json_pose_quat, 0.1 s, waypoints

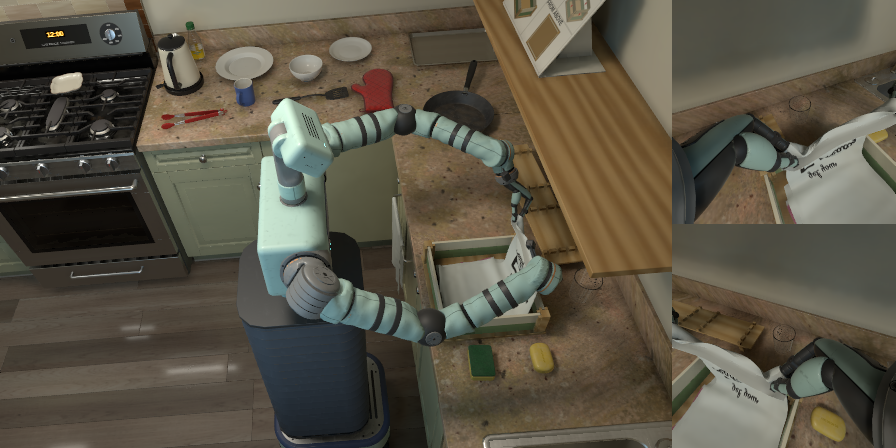R 614 -108 1148, -24 57 -79, 96 0 -30, 0, tips 13 35 105, 18 42 105, 4 39 105. L 613 92 1149, -24 -57 -79, -96 0 29, 0, tips 14 -35 105, 19 -43 106, 5 -40 105. Base. Camera 116 -968 2421, -2 65 -76, 100 -5 -7
{"right": {"position": [0.614, -0.108, 1.148], "rotation": [0.310, -0.699, -0.636, -0.107], "gripper": 0.000, "thumb": [0.013, 0.035, 0.105], "index": [0.018, 0.042, 0.105], "middle": [0.004, 0.039, 0.105]}, "left": {"position": [0.613, 0.092, 1.149], "rotation": [0.309, 0.697, -0.638, 0.108], "gripper": 0.000, "thumb": [0.014, -0.035, 0.105], "index": [0.019, -0.043, 0.106], "middle": [0.005, -0.040, 0.105]}, "base": [0.000, 0.000, 0.000]}

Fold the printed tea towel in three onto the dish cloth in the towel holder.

{"right": {"position": [0.617, -0.108, 1.145], "rotation": [0.309, -0.699, -0.635, -0.109], "thumb": [0.016, 0.061, 0.092], "index": [0.016, 0.023, 0.096], "middle": [0.004, 0.030, 0.100]}, "left": {"position": [0.616, 0.094, 1.146], "rotation": [0.308, 0.698, -0.637, 0.111], "thumb": [0.016, -0.062, 0.093], "index": [0.015, -0.025, 0.097], "middle": [0.004, -0.032, 0.101]}}
